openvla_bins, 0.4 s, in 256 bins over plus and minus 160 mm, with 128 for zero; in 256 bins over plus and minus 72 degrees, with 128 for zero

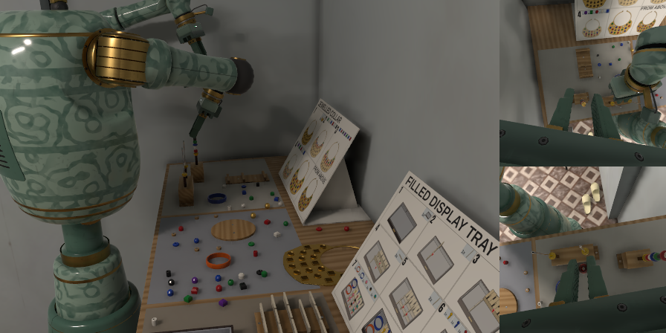R -177 -105 1542, -45 87 21, -17 -31 94, 13. L -152 -352 1616, 41 89 20, -24 32 -92, 26. Base. Camera 591, -4 -95 -32

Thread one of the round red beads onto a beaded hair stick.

116 129 126 128 128 128 23 128 128 128 128 128 128 61 128 128 128
